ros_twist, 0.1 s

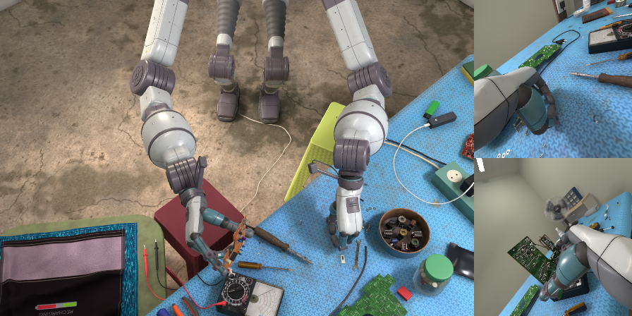R 1160 3 141, 47 86 -19, 88 -45 15, 72, tips 20 -7 154, 22 120 155, 7 51 138. L 1036 270 -1, 4 -15 -99, -95 -31 1, 0, tips 24 -44 133, 28 -67 136, 9 -55 81. Camera 1746 44 1397, -56 -3 -83, -6 100 0

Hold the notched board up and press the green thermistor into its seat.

right_twist: {linear: {x: 0.000, y: 0.000, z: 0.000}, angular: {x: 0.00, y: 0.00, z: 0.00}}
right_gripper: {position: 0.056}
right_thumb: {thumb_x: 0.000, thumb_y: 0.000, thumb_z: 0.000}
right_index: {index_x: 0.000, index_y: 0.000, index_z: 0.000}
right_middle: {middle_x: 0.000, middle_y: 0.000, middle_z: 0.000}
left_twist: {linear: {x: 0.000, y: 0.000, z: 0.000}, angular: {x: 0.00, y: 0.00, z: 0.00}}
left_gripper: {position: 0.000}
left_thumb: {thumb_x: 0.000, thumb_y: 0.000, thumb_z: 0.000}
left_index: {index_x: 0.000, index_y: 0.000, index_z: 0.000}
left_middle: {middle_x: 0.000, middle_y: 0.000, middle_z: 0.000}
